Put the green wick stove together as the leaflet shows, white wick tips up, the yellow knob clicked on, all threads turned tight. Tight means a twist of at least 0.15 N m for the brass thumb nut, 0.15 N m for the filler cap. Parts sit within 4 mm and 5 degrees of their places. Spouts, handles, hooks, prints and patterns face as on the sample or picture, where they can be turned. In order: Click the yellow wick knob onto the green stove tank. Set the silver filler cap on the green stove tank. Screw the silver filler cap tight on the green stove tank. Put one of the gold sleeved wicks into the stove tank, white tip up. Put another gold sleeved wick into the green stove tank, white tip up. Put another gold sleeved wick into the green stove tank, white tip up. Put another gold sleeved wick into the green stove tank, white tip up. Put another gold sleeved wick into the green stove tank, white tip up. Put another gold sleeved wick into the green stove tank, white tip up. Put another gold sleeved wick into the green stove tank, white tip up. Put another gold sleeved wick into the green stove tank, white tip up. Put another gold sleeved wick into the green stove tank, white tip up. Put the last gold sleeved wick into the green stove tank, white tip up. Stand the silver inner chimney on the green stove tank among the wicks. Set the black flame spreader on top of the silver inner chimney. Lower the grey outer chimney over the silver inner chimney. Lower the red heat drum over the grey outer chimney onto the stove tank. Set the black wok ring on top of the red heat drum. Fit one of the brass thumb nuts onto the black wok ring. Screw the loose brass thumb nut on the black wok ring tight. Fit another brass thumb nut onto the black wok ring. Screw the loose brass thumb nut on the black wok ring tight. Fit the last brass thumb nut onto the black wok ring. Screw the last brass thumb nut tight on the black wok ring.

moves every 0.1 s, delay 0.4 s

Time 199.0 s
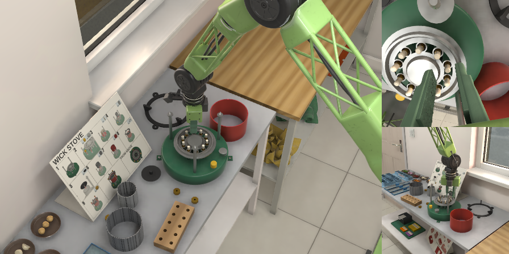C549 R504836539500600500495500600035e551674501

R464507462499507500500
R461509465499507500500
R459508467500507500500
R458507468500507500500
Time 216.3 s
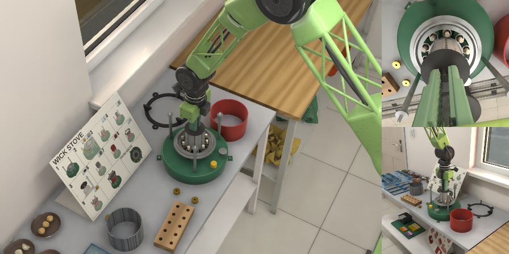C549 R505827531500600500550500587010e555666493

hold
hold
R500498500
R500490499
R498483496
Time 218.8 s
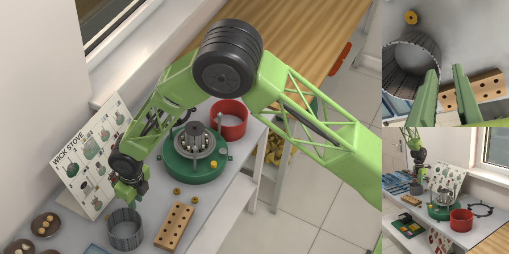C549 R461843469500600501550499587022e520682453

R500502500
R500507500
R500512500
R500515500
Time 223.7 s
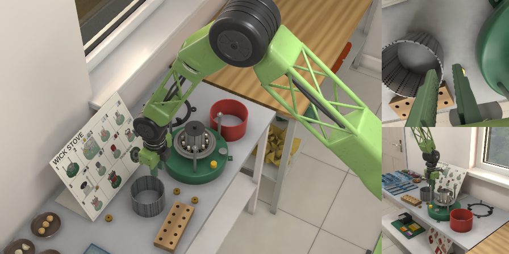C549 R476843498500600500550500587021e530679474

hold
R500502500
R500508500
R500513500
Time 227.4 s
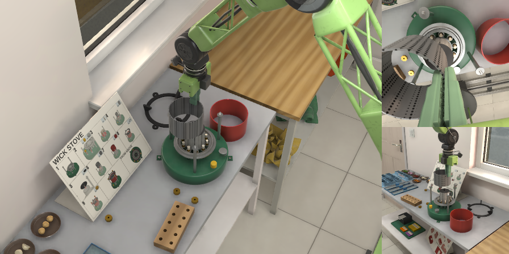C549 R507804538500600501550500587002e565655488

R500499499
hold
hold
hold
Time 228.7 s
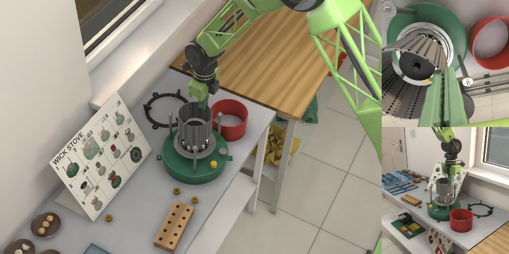C549 R512817542500600500550500587002e564661497

R500508500
hold
hold
hold
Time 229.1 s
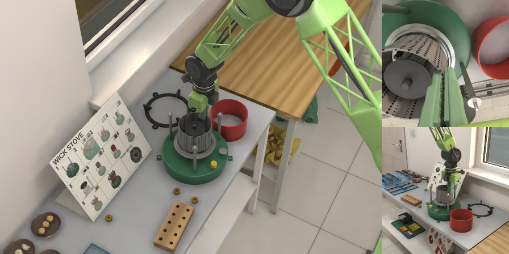C549 R512828542500600500550500587002e559668501

R500491500500500500510
R500483502500499500505
R502480509500493500500
R504485518500486500505
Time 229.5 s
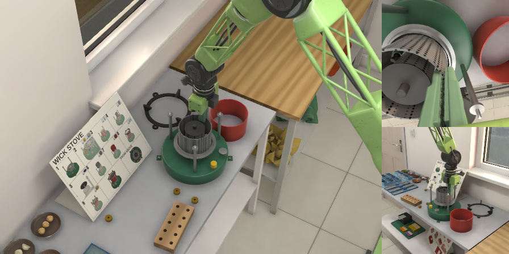C549 R512830542500600500550500587002e558669502

R506495526499483500500
R508504532500482500500
R513513529500482500500
R519514519500482500500
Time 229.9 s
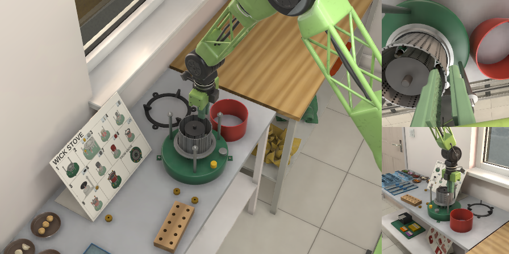C549 R512824544500600500546500589011e561666501

R524516508500482500500
R528518500500482500500
R532518492500482500500
R533519487501482500500
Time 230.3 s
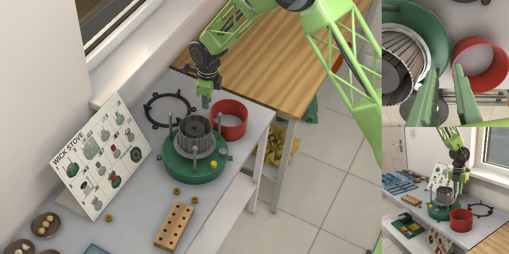C549 R516825556500600500522500598021e564669508

R532522486501482500500
R529522487500483500500
R520522491499486500500
R511518494500489500500
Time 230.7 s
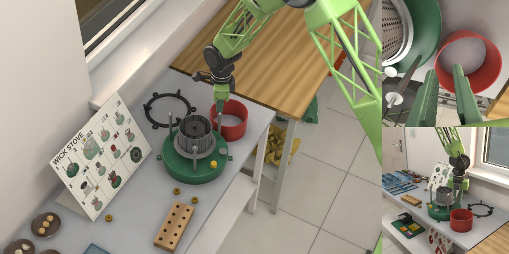C549 R528832557500600499495501600021e567670513

R505511498
hold
hold
hold
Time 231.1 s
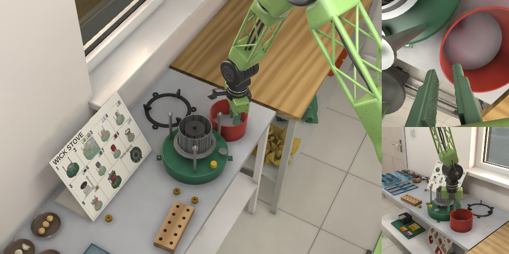C549 R539842552500600500471500596021e569672517

R500505500
R500510500
R500512500
R500509500
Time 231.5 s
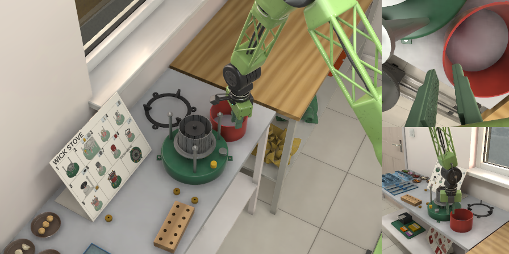C549 R540844551500600500466500594021e569674518

R500505500
hold
hold
R500501500500499500479
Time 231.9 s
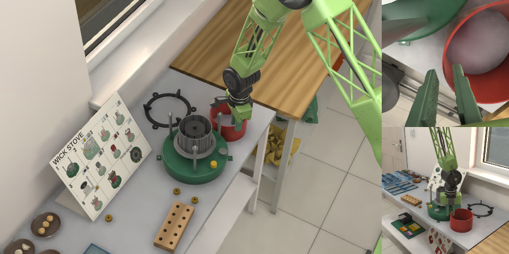C549 R541848551500600500466500594021e567676520

hold
hold
hold
hold
hold
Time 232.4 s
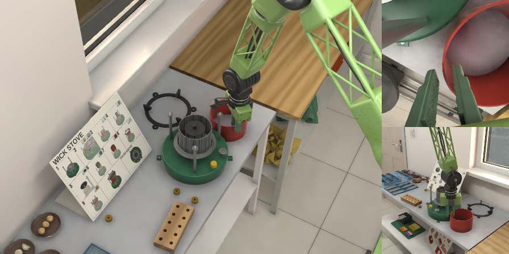C549 R540849551500600500466500594020e567677520

hold
hold
R499490501
R499478502
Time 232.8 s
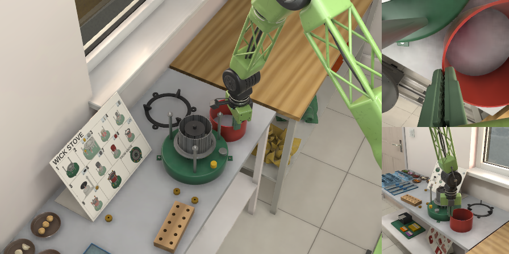C549 R540849551500600500465500594003e567678520

R499462502500499500500
R499451501500498500500
R500444500500497500500
R500443500500497500500
R499444500500497500500
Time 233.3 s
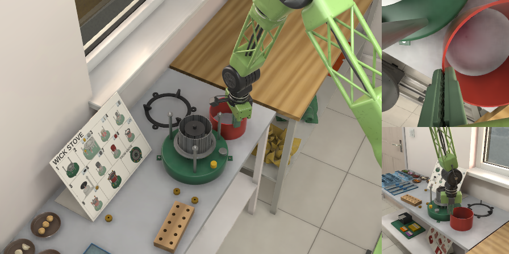C549 R540845551500600500465500594003e568675519

R497444498501497500500
R492447490501497500500
R485453481500496500500
R476466470500496500500
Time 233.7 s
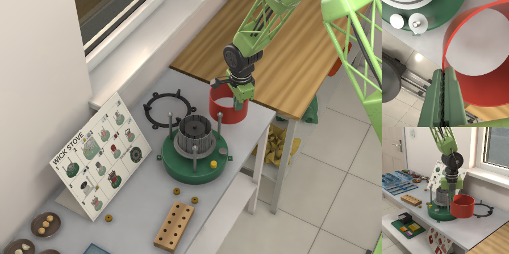C549 R540823551500600499462501592003e577659508

R470481462500496500500
R466496458500497500500
R466505457500497500500
R466511458500497500500
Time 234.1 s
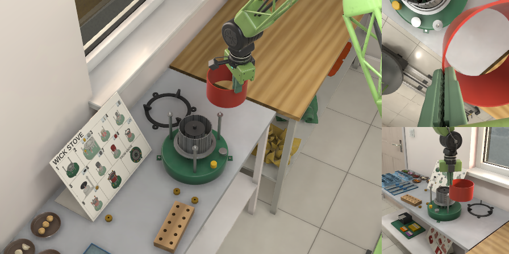C549 R537801547500600500457500590002e585647494

R469514461500497501500
R478515472500498501500
R488515484
R495509494
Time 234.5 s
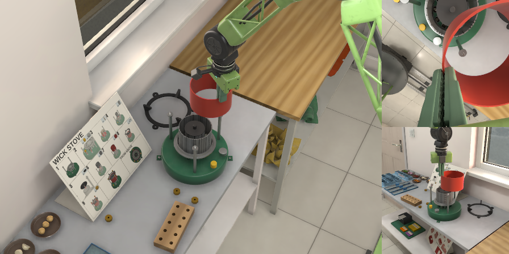C549 R523797530501600500453500588002e578644483

R498503498
hold
hold
R501507502
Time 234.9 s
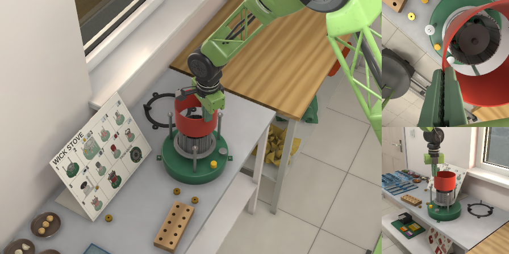C549 R514803518500600500450500587002e569647478

R501515502500499500500
R500524502
R500528500500500500500
R500531500
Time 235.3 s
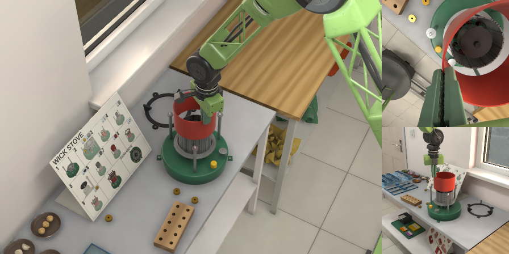C549 R513804517500600500450500587002e569647478

R499531500
R500525500
R500518500
R500511500
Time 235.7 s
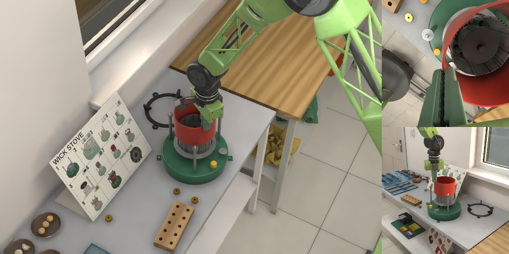C549 R514813518501600499450501586002e564653482

R500508500
hold
hold
hold
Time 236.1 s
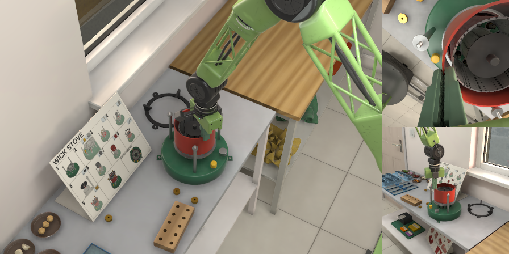C549 R513824518501600499450501586002e558659486

R500500500500500500510
R500500500500500500505
hold
hold
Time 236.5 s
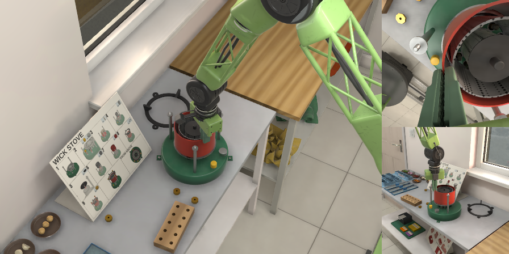C549 R514827518501600499450501586002e556661487

R500496502
R499487505500499500500
R496482516500496500514
R491485534500493500500
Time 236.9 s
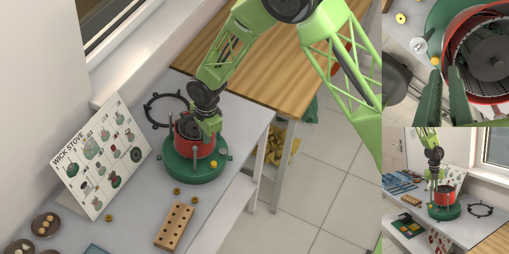C549 R513826518501600499450501586010e557661487

R486493549500492500500
R486499554500493500500
R486501554500493500500
R485503555500493500500
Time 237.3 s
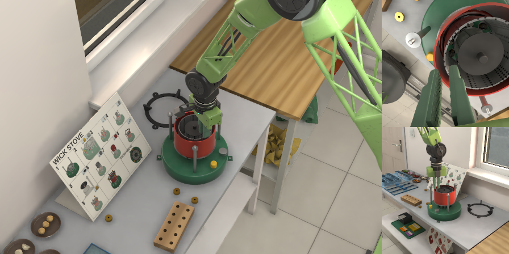C549 R512821522501600499446501584017e559659487

R485503555501493501500
R485504555501492501500
R486503554501492500500
R485504554501493500500
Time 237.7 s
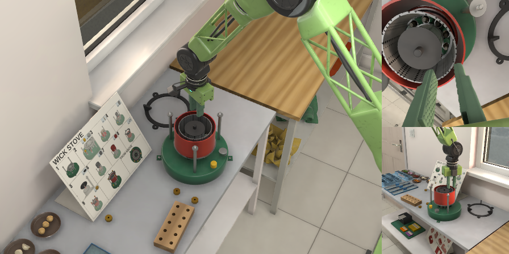C549 R506820545501600499437502578025e560665498

R485504554500493501500
R486505555500493501500
R486511553501492500500
R487519549501491500500
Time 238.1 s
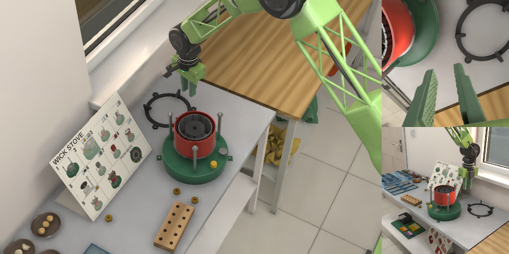C549 R499822568501600499429501570025e558676510

R488532542501491501500
R491543532501491501500
R494550520501491501500
R497553509501492500500
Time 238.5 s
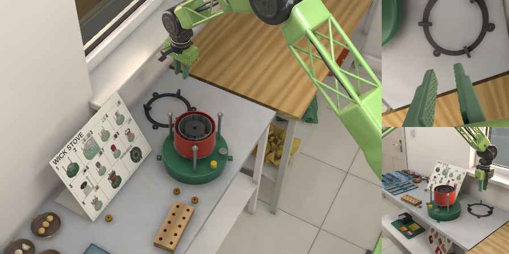C549 R493825591501600499421501562025e556690522

R499547502501493500500
R499534500500495501500
R500520500
hold
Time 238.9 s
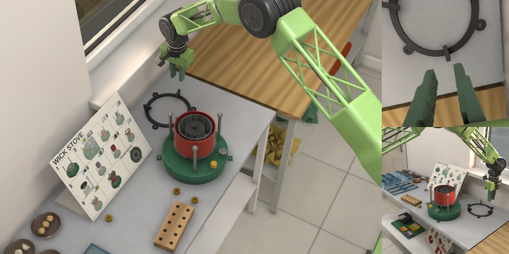C549 R490843603500600499414500551025e552709533

R500502499
hold
hold
R500506500
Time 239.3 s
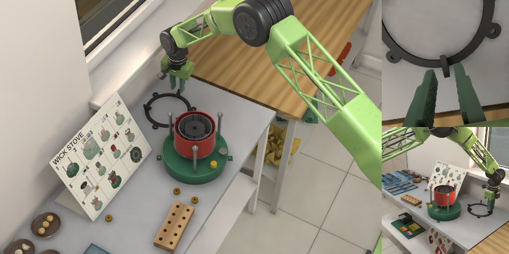C549 R490856604500600499411500546025e549719537

R500512500
R500517500
R500517500
R500515500
